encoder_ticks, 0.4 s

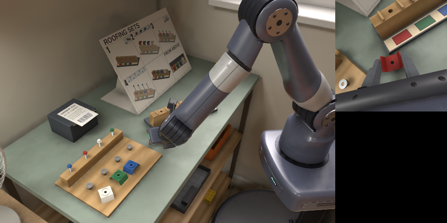R joints -9 45 97 -58 54 130, 508 -85 26, 14 -68 -72, -98 -20 0, 43. Torso joints 455. Base. Camera 554 616 672, -8 -79 -61, -100 9 1
1946,2556,3149,1384,2662,3528,43,455,0,0,2048

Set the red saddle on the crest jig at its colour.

2000,2486,3140,1587,2613,3331,38,455,0,0,2048
